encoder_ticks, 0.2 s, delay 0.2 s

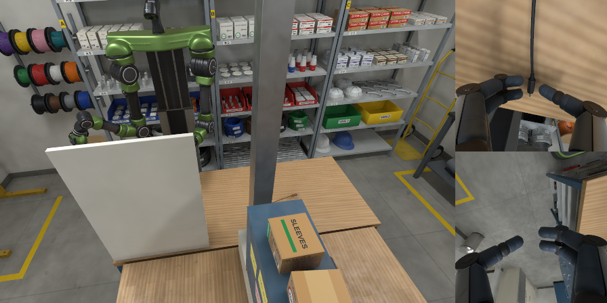R joints 50 -4 137 -23 -96 -136, 303 -520 222, 22 -4 -97, 17 99 0, 22, tips 0 -20 129, 12 19 130, -12 19 131. L joints -32 3 94 33 -74 134, 407 -62 17, -13 0 -99, 20 -98 -2, 21, tips 0 20 129, 12 -18 131, -12 -19 131. Torso joints 749. Base. Camera 1505 178 1113, -78 9 -63, 14 99 -3
2616,2002,3609,1791,952,506,22,0,-20,129,12,19,130,-12,19,131,1684,2079,3119,2420,1202,3569,21,0,20,129,12,-18,131,-12,-19,131,749,0,0,2048

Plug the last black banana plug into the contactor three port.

2616,2002,3609,1790,951,506,22,0,-20,130,12,19,131,-12,19,131,1684,2077,3079,2427,1239,3540,22,0,20,129,12,-19,131,-12,-19,131,749,0,0,2048
